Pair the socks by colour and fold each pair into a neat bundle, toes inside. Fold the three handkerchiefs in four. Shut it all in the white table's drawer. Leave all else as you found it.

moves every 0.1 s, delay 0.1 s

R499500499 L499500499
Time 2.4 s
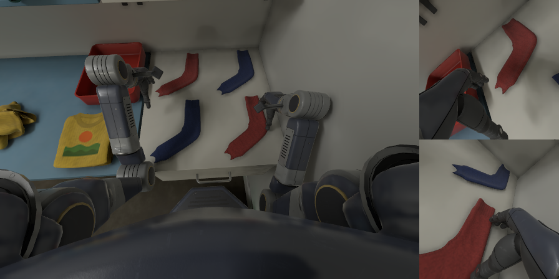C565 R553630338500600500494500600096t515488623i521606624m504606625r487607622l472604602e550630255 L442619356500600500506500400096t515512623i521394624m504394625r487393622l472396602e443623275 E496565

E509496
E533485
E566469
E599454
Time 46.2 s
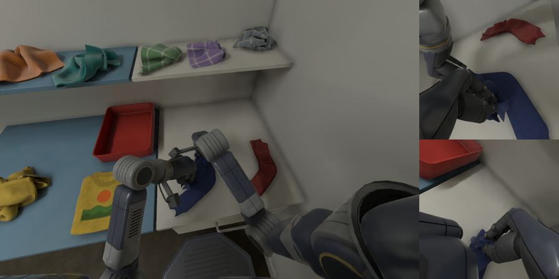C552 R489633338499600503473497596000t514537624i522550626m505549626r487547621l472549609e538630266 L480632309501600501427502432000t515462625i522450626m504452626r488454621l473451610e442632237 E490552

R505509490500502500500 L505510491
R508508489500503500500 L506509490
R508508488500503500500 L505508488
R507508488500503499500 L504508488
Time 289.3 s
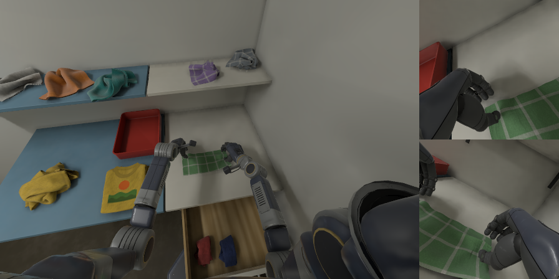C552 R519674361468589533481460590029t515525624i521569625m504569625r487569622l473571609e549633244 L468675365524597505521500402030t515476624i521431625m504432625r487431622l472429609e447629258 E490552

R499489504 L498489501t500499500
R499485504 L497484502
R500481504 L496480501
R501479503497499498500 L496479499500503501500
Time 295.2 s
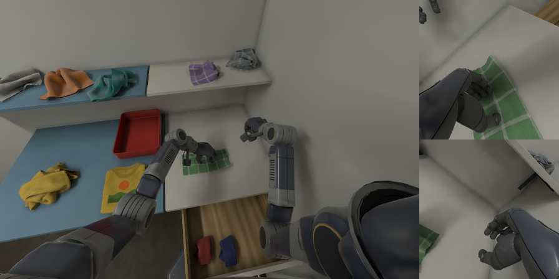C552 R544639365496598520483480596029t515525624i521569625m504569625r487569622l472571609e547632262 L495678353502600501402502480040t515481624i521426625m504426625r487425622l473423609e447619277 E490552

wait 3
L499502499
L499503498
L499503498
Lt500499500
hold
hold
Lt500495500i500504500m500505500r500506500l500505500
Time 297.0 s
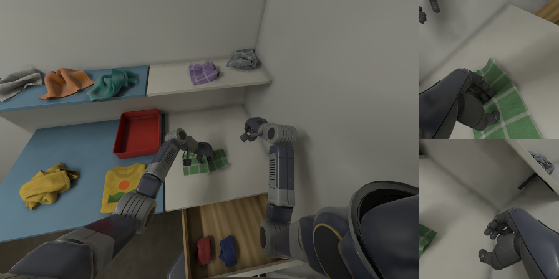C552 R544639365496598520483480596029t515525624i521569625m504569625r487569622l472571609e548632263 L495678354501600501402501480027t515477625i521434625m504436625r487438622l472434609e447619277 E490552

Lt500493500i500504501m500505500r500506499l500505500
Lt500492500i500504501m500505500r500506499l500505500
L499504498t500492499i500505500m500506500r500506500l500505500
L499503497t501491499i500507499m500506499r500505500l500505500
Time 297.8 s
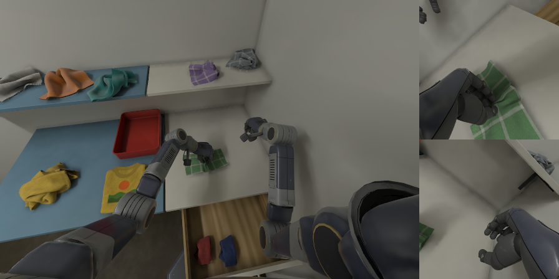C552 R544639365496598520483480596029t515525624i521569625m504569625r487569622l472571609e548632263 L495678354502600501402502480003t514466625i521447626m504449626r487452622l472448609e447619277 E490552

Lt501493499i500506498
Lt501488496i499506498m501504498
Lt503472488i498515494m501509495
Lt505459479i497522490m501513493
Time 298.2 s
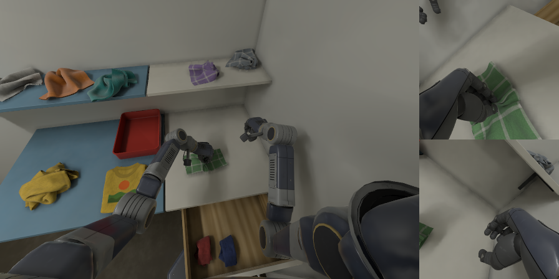C552 R544639365496598520483480596029t515525624i521569625m504569625r487569622l472571609e547632263 L495678354502600501402502480000t515463625i521449626m504451626r487453622l473451609e447619278 E490552

L498505497t506457476i497524488m501514493
hold
L498505497499500500500t506457475m500514492
hold
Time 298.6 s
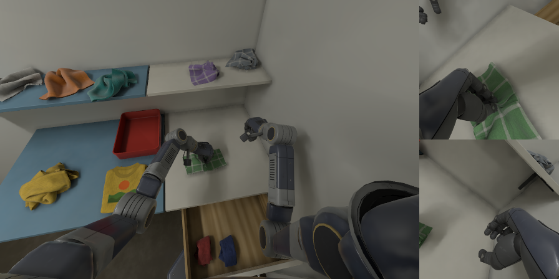C552 R544639365496598520483480596029t515525624i521569625m504569625r487569622l472571609e547632263 L495678354502600501402502480000t515462625i522450626m505451626r487453622l473451609e447619278 E490552

Lt506457475
Lt506457475i496524487
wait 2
L498506497i496525487
hold
L498505496
hold
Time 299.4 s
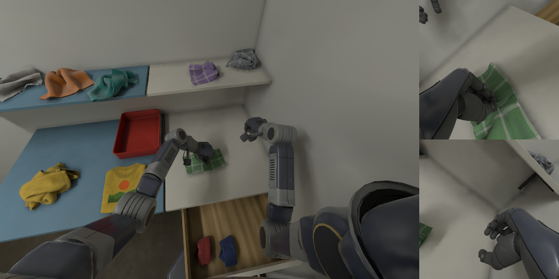C552 R544639365496598520483480596029t515525624i521569625m504569625r487569622l472571609e547632263 L495678354502600501402502480000t515461625i522449626m504452626r487453622l473451609e447619278 E490552

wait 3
L498506497
hold
hold
L498502497
L498498496
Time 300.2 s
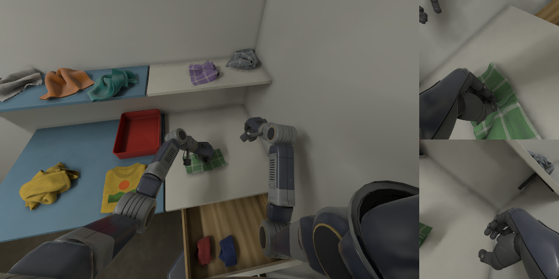C552 R544639365496598520483480596029t515525624i521569625m504569625r487569622l472571609e547632263 L495678354502600501402502480000t515461625i522449626m504452626r487453622l473451609e447619278 E490552

L498493496
L499488497500500501500
L499485498
L500485498
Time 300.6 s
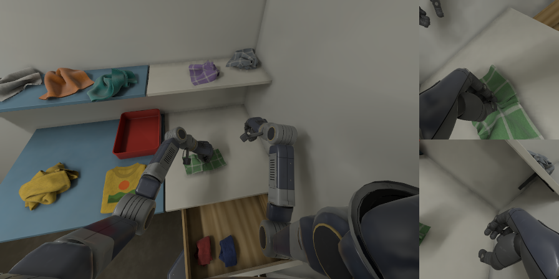C552 R544639365497598520483480596029t515525624i521569625m504569625r487569622l472571609e548632262 L495674353501600500402501480000t515461625i522449626m504452626r487453622l473451609e446619276 E490552

L499485498500500501500
L499486498499500501500
L499488498
L499491498
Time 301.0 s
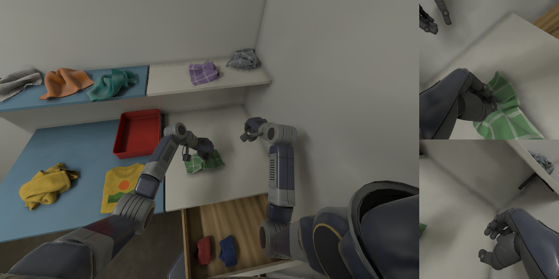C552 R544639365496598520483480596029t515525624i521569625m504569625r487569622l472571609e547632262 L495668353500600500402500480000t515461625i522449626m504452626r487453622l473451609e446619277 E490552

L499495498
hold
hold
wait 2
R498502498500496499500 L499503499
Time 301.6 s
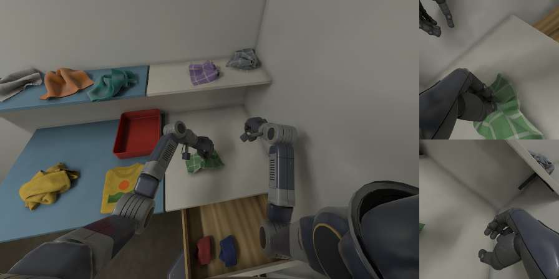C552 R544639365496598520483480596029t515525624i521569625m504569625r487569622l472571609e547632262 L495666353500600499402500480000t515461625i522449626m504452626r487453622l473451609e446619277 E490552

R497504498499491499500 L499506499
R497505498498488499500 L498508499
R496506498497486499500 L497510499
R495507498497484499500 L497512499
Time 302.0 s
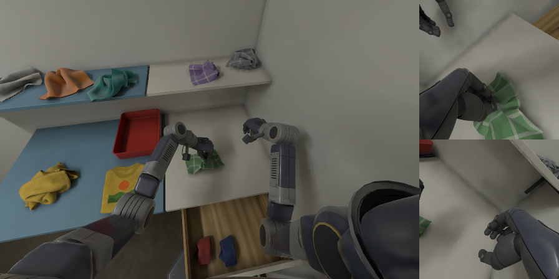C552 R543640365496598518474481595029t515525624i521569625m504569625r487569622l472571609e548632264 L495668353500600499402500480000t515461625i522449626m504452626r487453622l473451609e446619277 E490552

R495507498497483498500 L498511499501500500500
R495507498497484498500 L498511499
R495507497497484499500 L498511499
R496505498498487499500 L498509499
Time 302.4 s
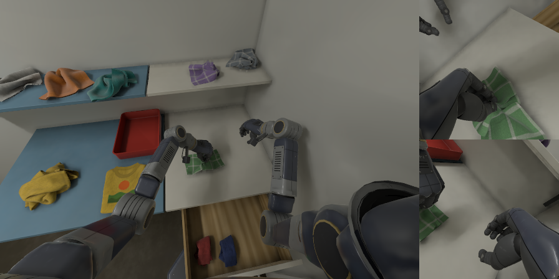C552 R542644364494599512451486586029t515525624i521569625m504569625r487569622l472571609e549631269 L494673353500600500402500480000t515461625i522449626m504452626r487453622l473451609e446619277 E490552

R497504498498490499500 L498506499
R498502498
L499500499
R499499499500500500500
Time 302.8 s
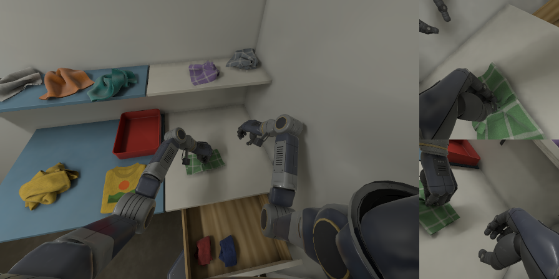C552 R540646364494600508436490576029t515525624i521569625m504569625r487569622l472571609e550630273 L493677353500600500402500480000t515461625i522449626m504452626r487453622l473451609e446619277 E490552

hold
R499500499500499500500t500495500i500505500m500505500r500505500l500505500 Lt506458476m502512492
R496503498499494499500t500494500m500506500r500506500l500506500 Lt504471486i498515493m501503496r500494501l498494501
R494506498499489498500t500495500 Lt501498497i499494500m500484501r499486501l497484501
R494507498498486497500m500502500 Lt500518500i499480500m500473502r499478500l499477501
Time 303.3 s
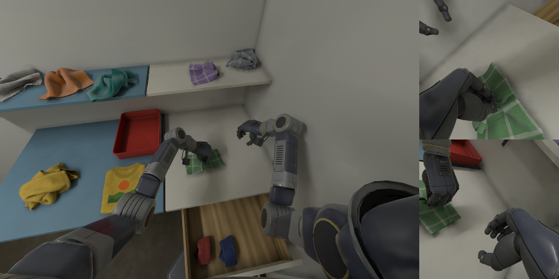C552 R540647364494600507433491574036t515522624i521572625m504572625r487573622l472575609e550630274 L493677353500600500402500480000t515460625i523449626m503452626r487452622l472450610e446619277 E490552

R494508498498486497500 Lt499524500m500478500r500479500l501478499
R493507498498486497500 Li498481498m501487498r501486499l503491499
R493507497498486497500 Lt500509500i499492499m501496498l502494499
R493507497498486498500
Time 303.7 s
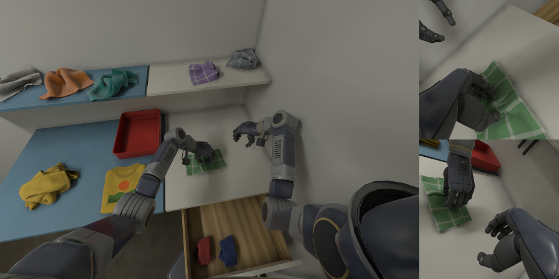C552 R537650363497600503419496558040t515520624i521574625m504574625r487575622l472576609e551628278 L493677353500600500402500480036t515479624i522429626m504427626r487428622l472426610e446619277 E490552

R494507498498486498500 Lr500499500
R495506498499488498500 L499496498500500501500t500499500
R496505498500491498500 L499491498
R495506498499490498500 L499487498500500501500
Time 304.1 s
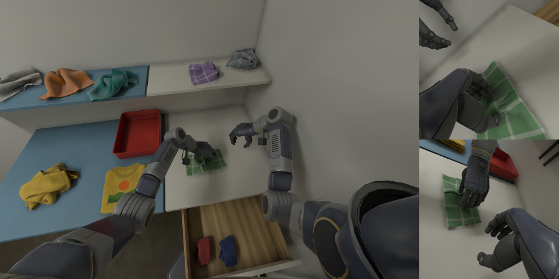C552 R535653363500600500409500542040t515520624i521574625m504574625r487575622l472576609e552626283 L493677353500600500402500480041t515481624i521426625m504425625r487426621l473424610e446619277 E490552

R493507498499487498500 L498486498
R491508497500485497500 L497486498500500501500
R490509496500484497500 L497487498500501502500
R488509496500484497500 L496489498
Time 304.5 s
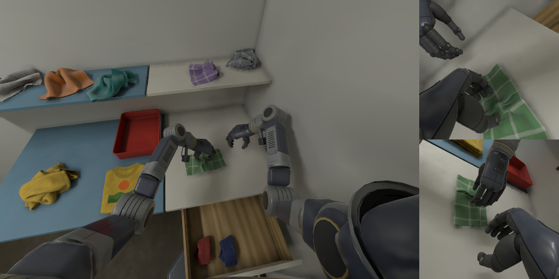C552 R533657362504600499402504522040t515520624i521574625m504574625r487575622l472576609e553624286 L493671353498600500402498480040t515481624i521426625m504425625r487426621l473424610e446619277 E490552

R487508496499485497500 L494492498499500502500
R486508496499487498500 L486495496499500503500
R485509495500489498500 L478496495499501504500
R483508495501490497500 L470498493499501504500
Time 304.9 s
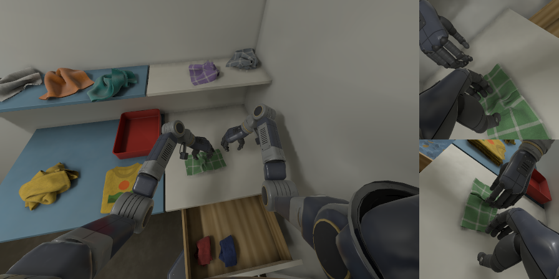C552 R528661361508600499400508499040t515520624i521574625m504574625r487575622l472576609e552622290 L489667353494600499402494481040t515480624i521426625m504425625r487426621l473424610e444619277 E490552

R483507495501491497500 L465498492500501503500
R485505495500493498500 L468498492500501503500
R489504495500495499500 L475499494499501503500
R494502497 L486500497
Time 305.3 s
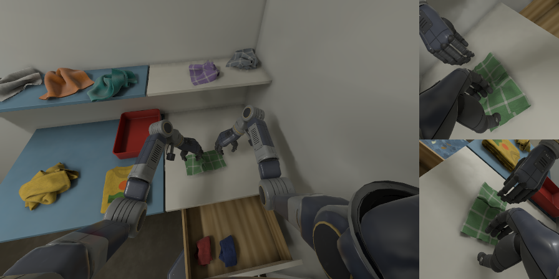C552 R521664359512599501402512485040t515520624i521574625m504574625r487575622l472577609e550621291 L476666350489599499402489482040t515480624i521426625m504425625r487426621l473424610e440621274 E490552

R498500498500499500500 L495499498
hold
hold
R500504499 L498504499
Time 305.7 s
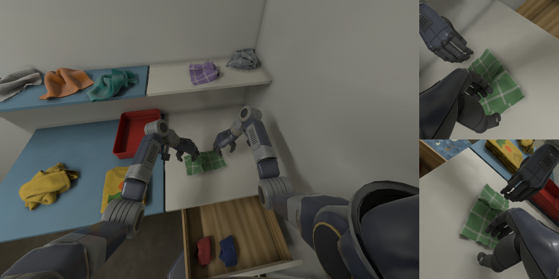C552 R520665359512599502402513483040t515520624i521574625m504574625r487575622l472576609e550621291 L472666349488599498402487483040t515480624i521426625m504425625r487426621l473424610e439621274 E490552

R500508498 L496508498
R501512498 L495511498
R501514498 L495512498
R501514498 L494512498
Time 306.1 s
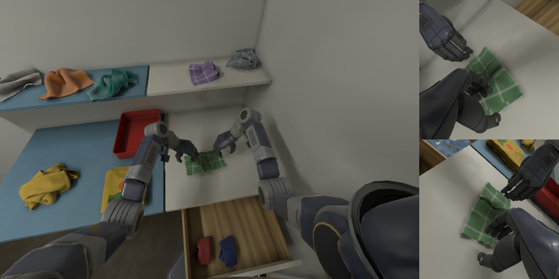C552 R520668359512599502402512483040t515520624i521574625m504574625r487575622l472576609e550622291 L471669349487599498402487483040t515480624i521426625m504425625r487426621l473424610e439621273 E490552

R501514497 L494513497
R501512497 L495511497
R500509498 L496509498
R500505499 L497505498
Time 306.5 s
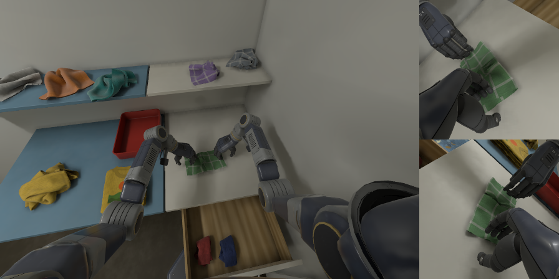C552 R521675358512599501402512483040t515520624i521574625m504574625r487575622l472577609e550622290 L469675349488599498402487483040t515480624i521426625m504425625r487426621l473424610e438622272 E490552

hold
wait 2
R499499498
hold
R499500498
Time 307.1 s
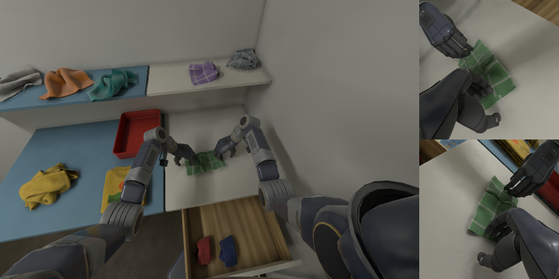C552 R521676358512599502402512483040t515520624i521574625m504574625r487575622l472577609e550622290 L468676349488599498402487483040t515480624i521426625m504425625r487426621l473424610e438622272 E490552

R500501499
R500502499 L499500499
R500502499 L499501499
R499502498
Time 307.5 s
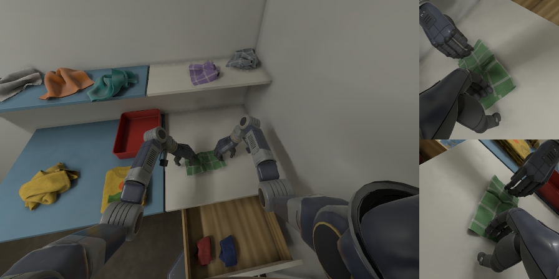C552 R521677358512599502402512483040t515520624i521574625m504574625r487575622l472576609e550622290 L468676349487599498402487483040t515480624i521426625m504425625r487426621l473424610e438622272 E490552

R499502498
R500502498 L499500498
R500502499
R501502499i500501501 L498501498
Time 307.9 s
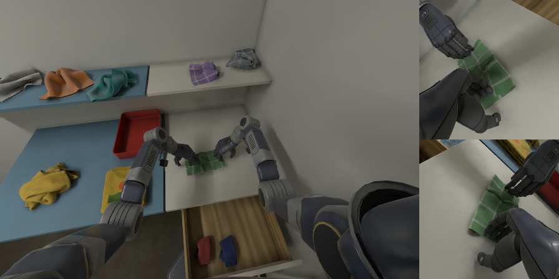C552 R521677358512599502402512483039t515520624i521573625m504574625r487575622l472576609e550622290 L468677349488599498402487483040t515480624i521426625m504425625r487426621l473424610e438622272 E490552

R503502499 L496501498
R505502499 L494500498
R506502499m500500501 L494500498
R506502499i501500500 L493501498
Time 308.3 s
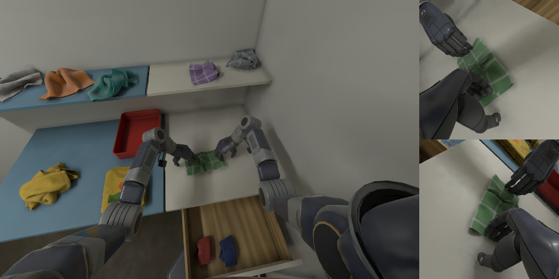C552 R522677359512599502402512483040t515519624i521575626m504574625r487575622l472576609e550622290 L466677349488599498402487483040t515480624i521426625m504425625r487426621l473424610e438622272 E490552

R506501499 L493501498
R507501499 L493501497
R507501500 L493500497
R506501500m500500499 L492500497
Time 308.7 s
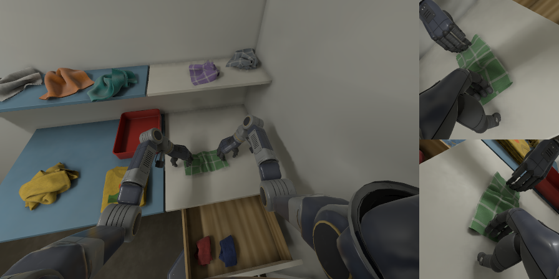C552 R524677359512599502402512483040t515519624i521575626m504574626r487575622l472576609e551622290 L464677348488599498402488483040t515480624i521426625m504425625r487426621l473424610e437622271 E490552

R505501499i500499499 L493500498
R505501499 L494500498i500501500
R504501499i499499500 L496501498
hold
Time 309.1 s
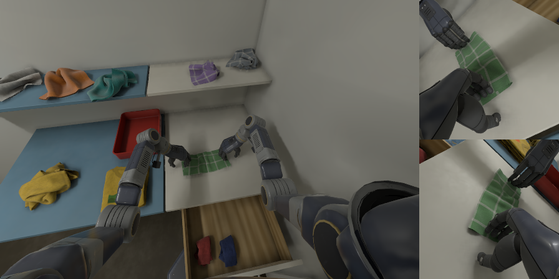C552 R527677360512599502402512483040t515519624i522574625m504574625r487575622l472576609e552622291 L461677348488599498402488483040t515480624i521426625m504425625r487426621l473424610e436622271 E490552

Rm500500501
Li500501501
hold
R500500499t500501500r500497500l500497500 L499500498i500500501r500502500l500502500
R499495500t501505500i500497500m500499500r500494500l500494500 L499495497t500495500i500503499m500501500r500506500l500506500
R499489501501500501500t500501500i500499500r500499500l500499500 L499489496500500499500t500499500i500501499r500501500l500501500
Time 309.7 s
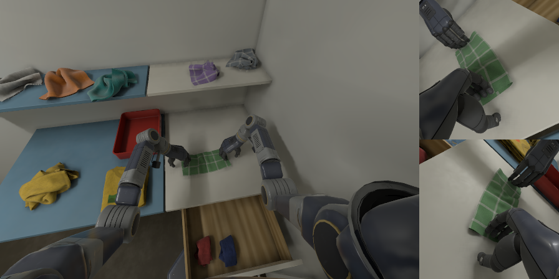C552 R527677360512599502402512483040t515520624i521574625m504574625r487574622l472576609e552622291 L461677348488599498402488483040t515480624i521426626m504425625r487426621l473424610e436622271 E490552

R497485502l500502500 L501486494501499498500
R495485503500500502500 L504485491501499498500r500497500
R490487507500499503500 L509487489502500498500
R484490509499499503500 L515491487503499497500
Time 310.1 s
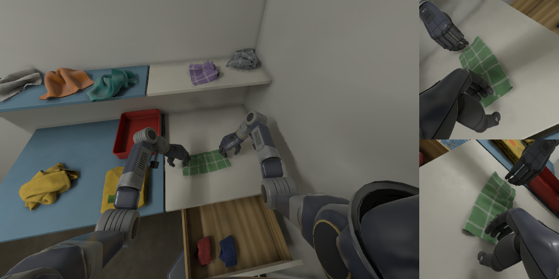C552 R526672361510599502402510483037t515521624i521573625m504573625r487573622l472575609e552621292 L462672345490599499402490482037t515479624i521428625m504426625r487427621l473425610e436624268 E490552

R478493509499499503500 L521494486503499497500
R474494508500499503500 L525495487503499497500
R473495505500499504500 L526496490504499497500
R474497502499498504500 L526498494504499497500
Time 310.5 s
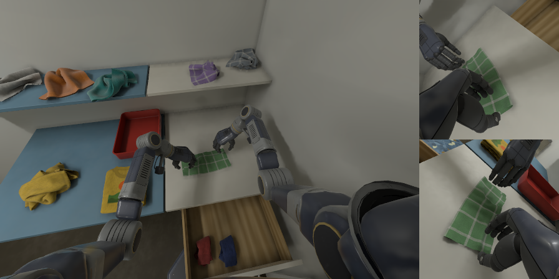C552 R519669365506600501402506481037t515521624i521573625m504573625r487573622l472576609e549617298 L469669341493600503402494481038t515479624i521427625m504426625r487427621l473425610e439627261 E490552

R473499498 L526500499502499497500
R471501495500499502500 L527501502501499498500
R469503493 L529502503501499498500
R469503493500500502500 L529503503502499498500
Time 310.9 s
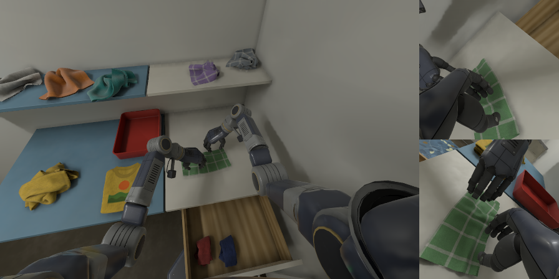C552 R505668366501600500402501479037t515521624i521573625m504573625r487573622l472576609e544615300 L483668340497600507402499479038t515479624i521427625m504426625r487427621l473425610e441628260 E490552

R473505493500500503500 L525505503502499498500
R478506495 L520507502501500498500
R487508496500499501500 L512509500501500498500
R494510497500499501500 L505510499
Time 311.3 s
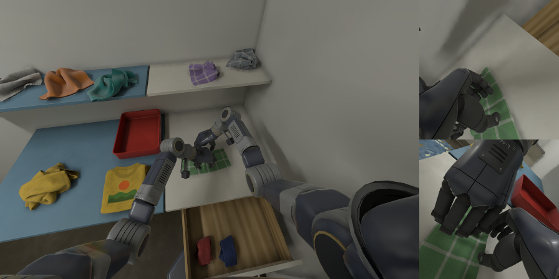C552 R493671364498600500402498478037t515521624i521573625m504573625r487573622l472576609e540615300 L495671342500600509403502478038t515479624i521427625m504426625r487427621l473425610e444627262 E490552

R498512498 L501512499
R499511499 L499512499
R500507498 L499507499
L499502499
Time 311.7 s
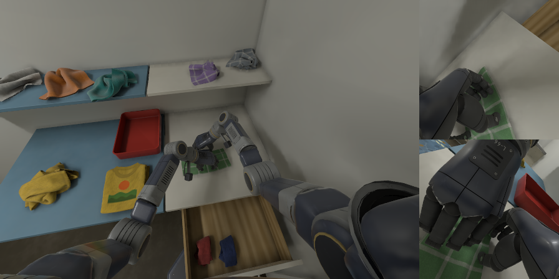C552 R492676364497600499403497477037t515521624i521573625m504573625r487573622l472576609e539614301 L497676342501600509403503478038t515479624i521427625m504426625r487426621l473425610e444628261 E490552

hold
hold
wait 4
L499501498
R500501498 L499502499
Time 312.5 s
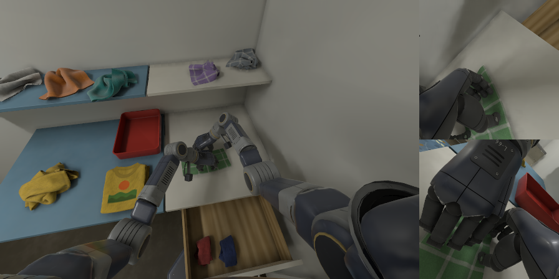C552 R492677364497600500403497477037t515521624i521573625m504573625r487573622l472576609e539614300 L496676342501600509403503478038t515479624i521427625m504426625r487426621l473425610e444628261 E490552

R500503498 L499502499
R499503498 L500501499
R499503498 L500502498
R500503498 L499502499
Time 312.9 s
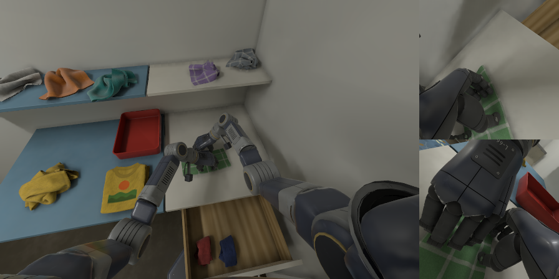C552 R492678364497600500403497477038t515520624i521573625m504573625r487573622l472576609e539613301 L497677342501600509403503478038t515479624i521427625m504426625r487426621l473425610e444628261 E490552

R500504497 L499502499
R500505497
L499502499
L499502500
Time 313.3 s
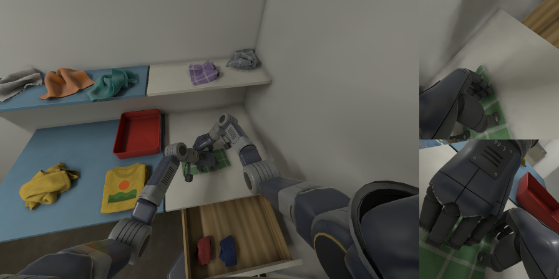C552 R492678364497600500403497478037t516521624i521573625m504573625r487573622l472576609e538613301 L496678342501600509403503478038t515479624i521427625m504426625r487426621l473425610e444628262 E490552

L499502500
hold
L499503499
Rt499500501 Lt499500501
Lt500497500i500501500r500505500l500504500
Lt500492499i500503500m500502500
R500505497 L499504499500500499500t500488498i500505500m500503500l500504500
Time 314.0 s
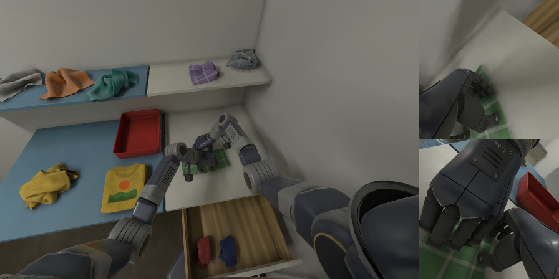C552 R492678365498600500403498478037t515521625i521573625m504573625r487573622l472576609e538613302 L496678343501600509403503477037t515479624i521428625m504426625r487427621l473426610e444628263 E490552

Lt500490499r500502500l500502500
Rt498500500 Lt500495500r500502500l500503500
Lm500502500r500503500l500503500
Lt500501500r500504500l500504500
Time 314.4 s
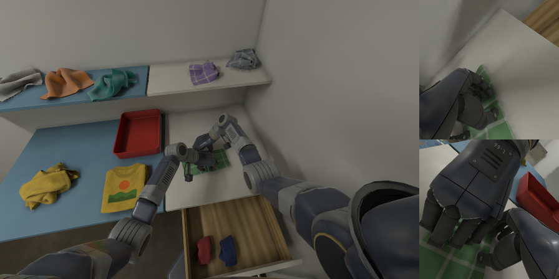C552 R492678365498600500403498478038t516520625i521573625m504573625r487573622l472576609e538613302 L496678343501600510403503477026t515471623i521431625m504429625r487432621l473430610e444628262 E490552

hold
Lt500502500
Lt500502501
Rt499506500i500495500m500495500r500494500l500496500 Lt501493499i500505499m500503500
Lt502479494i500512497m500507498
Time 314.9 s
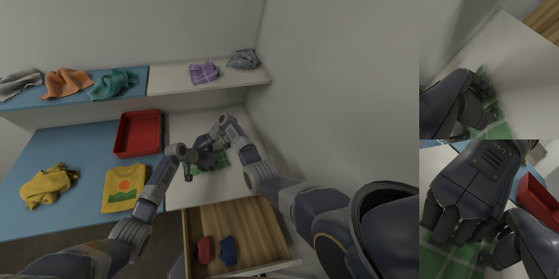C552 R491678364498600500403498478037t515521625i521573625m504573625r487573622l472576609e538613302 L496678343501600510403504477025t515471623i521432625m504431625r487436621l473434610e444628262 E490552

R500504497i500495500m500495500l500496500 Lt504466486i499519494m500511497r500501500l500501500
Rt500506500i500495500m500495500r500494500l500495500 Lt504468484i499518493m500511496r500502500l500503500
Rt500506500i500495500m500495500r500494500l500495500 L499502499t503478488i499515495m500508498r500504500l500504500
Rt500506500i500495500m500495500r500494500l500495500 L499503499t504478488i500516494m500507498r500504500l500504500
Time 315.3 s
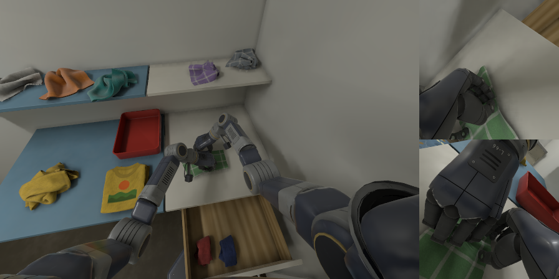C552 R492678364498600500403498478028t515524625i521567625m504567625r487567622l472571609e538613302 L496679343502600509403504477000t516455619i520441623m504439623r487437621l472435610e444628262 E490552

R500505496t500507499i500495500m500495500r500494500l500495500 Lt504478488i500517494m500507498r500504500l500503500
Rt500507499i500495500m500495500r500494500l500494500 Lt504476486i500519493m500508497r500504500l500503500
Rt500507500i500494500m500495500r500494500l500494500 L499503498l500503500
Ri500494500m500495500r500494500l500494500 Lt504475486m501508497
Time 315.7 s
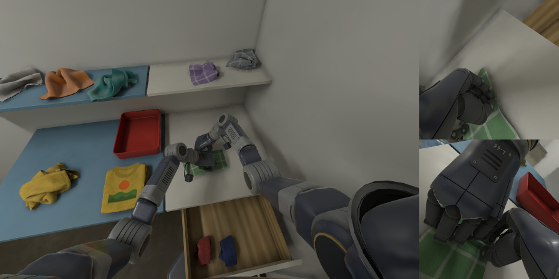C552 R492678365498600500403498477016t515530625i521561626m504561626r487559622l472564609e538613302 L497679343502600510403504477000t516454620i520441624m504441623r487442622l472439610e444628262 E490552

R500505497t501505500i500494500m500495500r500494500l500494500 Li500520492m501508497r500502500l500502500
Rt501507500i500494500m500495500r500494500l500494500 Lt504474485m501509497
Rt500504499i500493499m500494499r500494499l500494500 Li500521492r500502500l500502500
Rt500502499i500493498m500494499l500494500
